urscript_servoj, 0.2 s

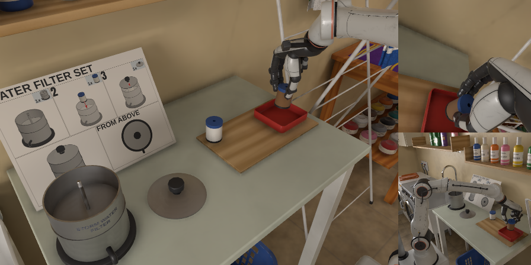R joints 31 6 98 -6 46 -22, 606 -284 123, 0 -1 -100, 91 -41 0, 35, tips 21 38 176, 33 91 177, 8 99 178, -14 61 80, -31 59 72. Torso joints 386. Camera 118 478 630, 60 -51 -62, -65 -76 -1
servoj([0.5368, 0.1049, 1.7064, -0.1044, 0.8031, -0.3900])
rq_move(190)
set_thumb([0.021, 0.038, 0.176])
set_index([0.033, 0.091, 0.177])
set_middle([0.008, 0.099, 0.178])
set_ring([-0.014, 0.061, 0.080])
set_little([-0.031, 0.059, 0.072])
set_torso([0.386])

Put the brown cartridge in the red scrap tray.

servoj([0.5346, 0.1053, 1.7051, -0.1084, 0.8033, -0.3860])
rq_move(218)
set_thumb([0.021, 0.062, 0.169])
set_index([0.032, 0.085, 0.176])
set_middle([0.008, 0.081, 0.171])
set_ring([-0.015, 0.060, 0.079])
